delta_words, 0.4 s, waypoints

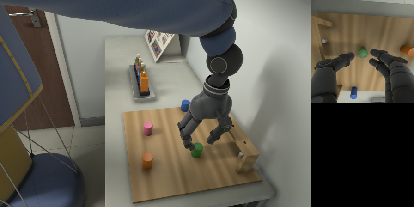R 163 454 406, 0 100 0, -98 0 -19, 43, tips 0 -34 177, 15 32 178, -15 32 178. Base. Camera 531, 3 62 78, 100 -5 0

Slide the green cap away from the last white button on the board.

R left 1 down 28 close 16t500509500i500491500m500491500 B500500500
